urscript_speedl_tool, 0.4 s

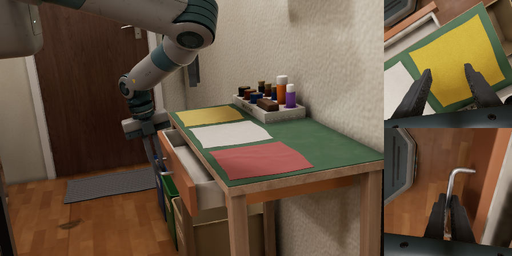R -139 469 1248, 15 99 3, 96 -15 23, 10. L -15 269 1509, 0 100 0, 16 1 99, 60. Base. Camera 1176, -2 27 96, 100 9 0

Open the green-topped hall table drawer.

speedl(in_tool([0.000, -0.099, -0.014, 0.00, 0.00, 0.00]), a=5) # right
rq_move(254) # right
speedl(in_tool([0.000, 0.000, 0.000, 0.00, 0.00, 0.00]), a=5) # left
rq_move(136) # left
set_base([0.000, 0.000, 0.000])
